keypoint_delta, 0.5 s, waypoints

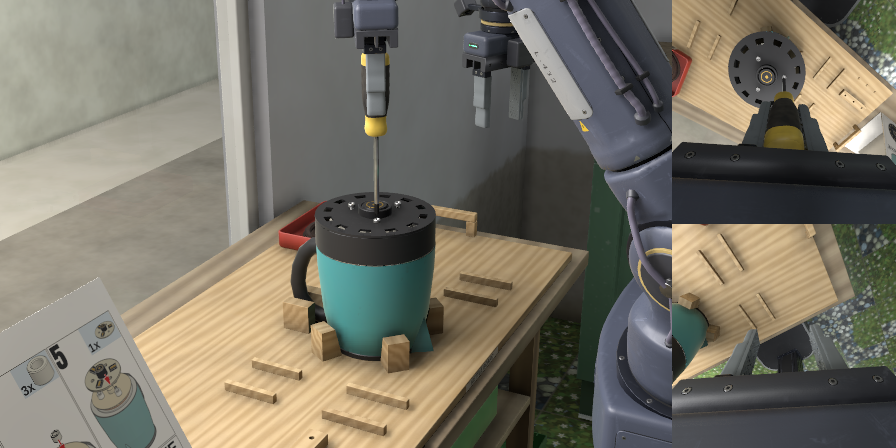R 227 399 1391, 0 100 -1, 80 0 59, 56. L 40 307 1140, 1 100 0, 3 0 -100, 29. Base. Camera 652, -1 38 93, 100 2 0

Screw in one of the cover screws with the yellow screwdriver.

R501500500 L502497498516500541483500462 B500500500
